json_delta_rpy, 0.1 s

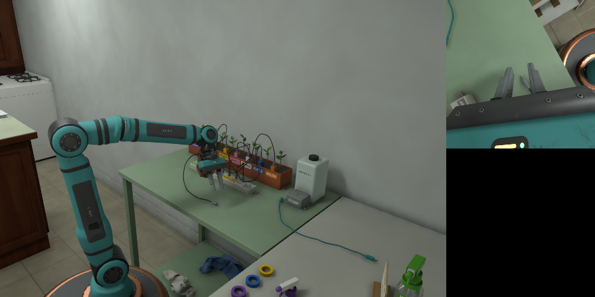R 503 -172 106, -8 -49 -87, -99 16 0, 27. Base. Camera -296 -1232 816, 57 73 -37, 79 -61 1

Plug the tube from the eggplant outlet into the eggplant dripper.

{"arm": {"position": {"x": 1.5, "y": 7.4, "z": -12.3}, "rotation": {"roll": 0.0, "pitch": 0.1, "yaw": 4.2}}}
